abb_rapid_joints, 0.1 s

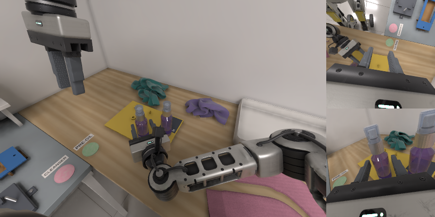R joints 68 2 -112 110 -23 -78 -79, 387 166 943, 80 58 -15, 59 -81 0, 55. L joints 137 60 -109 114 -50 113 42, 296 269 1147, -25 6 -97, 26 97 0, 40. Torso joints 410. Base. Head 15 42. Camera 121 21 1290, 72 19 -67, 25 -97 0
T_ROB_R: MoveAbsJ [67.6,2.3,-111.7,109.9,-23.1,-77.5,-79.4], vmax, fine, tool0;
T_ROB_R: g_MoveTo 54.9;
T_ROB_L: MoveAbsJ [137.3,59.8,-108.7,114.1,-49.7,112.9,41.6], vmax, fine, tool0;
T_ROB_L: g_MoveTo 40.2;
Set_torso [410.0];
Set_base [0.0,0.0,0.0];
Set_head [14.6,42.0];

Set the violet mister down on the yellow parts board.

T_ROB_R: MoveAbsJ [67.2,4.9,-112.9,120.1,-24.4,-85.1,-82.2], vmax, fine, tool0;
Set_base [0.0,0.1,0.0];
Set_head [14.6,41.9];
